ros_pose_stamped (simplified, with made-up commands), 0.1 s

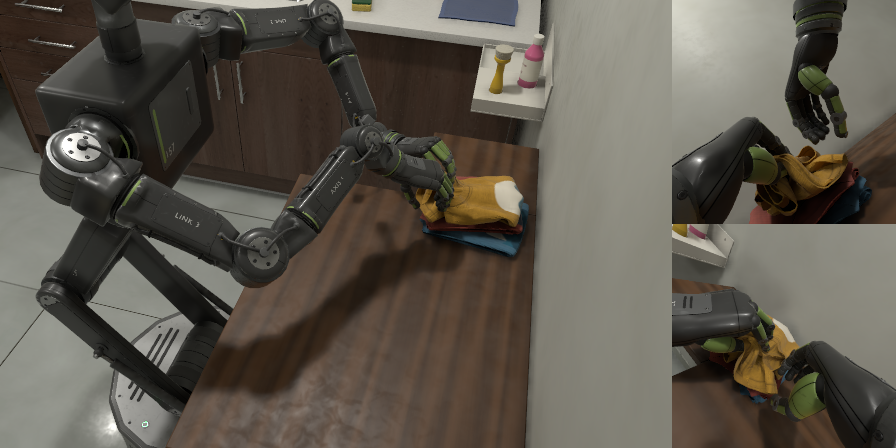R 568 128 96, 20 8 -98, 91 36 22, 30, tips 15 25 124, 21 70 125, 4 69 125, -13 70 122, -28 72 110. L 594 201 93, 78 -41 -47, -42 22 -88, 0, tips 12 -39 125, 20 -51 126, 4 -53 127, -12 -47 122, -28 -49 109. Base. Camera 627 -826 933, -19 69 -70, 96 26 1
right_pose: {position: {x: 0.5678, y: 0.1285, z: 0.0963}, orientation: {x: 0.560, y: 0.821, z: 0.092, w: 0.061}}
right_gripper: {position: 0.0296}
right_thumb: {thumb_x: 0.0146, thumb_y: 0.0247, thumb_z: 0.1245}
right_index: {index_x: 0.0213, index_y: 0.0695, index_z: 0.1252}
right_middle: {middle_x: 0.0039, middle_y: 0.0692, middle_z: 0.1252}
right_ring: {ring_x: -0.0127, ring_y: 0.0695, ring_z: 0.1217}
right_little: {little_x: -0.0276, little_y: 0.0716, little_z: 0.1096}
left_pose: {position: {x: 0.5939, y: 0.2013, z: 0.0934}, orientation: {x: -0.444, y: 0.735, z: -0.439, w: 0.265}}
left_gripper: {position: 0.0000}
left_thumb: {thumb_x: 0.0121, thumb_y: -0.0393, thumb_z: 0.1249}
left_index: {index_x: 0.0200, index_y: -0.0506, index_z: 0.1256}
left_middle: {middle_x: 0.0041, middle_y: -0.0532, middle_z: 0.1265}
left_ring: {ring_x: -0.0123, ring_y: -0.0469, ring_z: 0.1218}
left_little: {little_x: -0.0276, little_y: -0.0486, little_z: 0.1092}
base: {forward: 0.0000, left: 0.0000, turn_left: 0.000}

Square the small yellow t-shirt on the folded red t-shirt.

right_pose: {position: {x: 0.5635, y: 0.1321, z: 0.0948}, orientation: {x: 0.569, y: 0.817, z: 0.072, w: 0.054}}
right_gripper: {position: 0.0295}
right_thumb: {thumb_x: 0.0148, thumb_y: 0.0248, thumb_z: 0.1245}
right_index: {index_x: 0.0213, index_y: 0.0696, index_z: 0.1251}
right_middle: {middle_x: 0.0039, middle_y: 0.0693, middle_z: 0.1252}
right_ring: {ring_x: -0.0127, ring_y: 0.0696, ring_z: 0.1217}
right_little: {little_x: -0.0275, little_y: 0.0718, little_z: 0.1096}
left_pose: {position: {x: 0.5938, y: 0.2012, z: 0.0935}, orientation: {x: -0.444, y: 0.735, z: -0.439, w: 0.265}}
left_thumb: {thumb_x: 0.0173, thumb_y: -0.0646, thumb_z: 0.1147}
left_index: {index_x: 0.0200, index_y: -0.0362, index_z: 0.1205}
left_middle: {middle_x: 0.0049, middle_y: -0.0452, middle_z: 0.1226}
left_ring: {ring_x: -0.0123, ring_y: -0.0467, ring_z: 0.1217}
left_little: {little_x: -0.0276, little_y: -0.0485, little_z: 0.1092}
base: {forward: 0.0000, left: 0.0002, turn_left: 0.000}
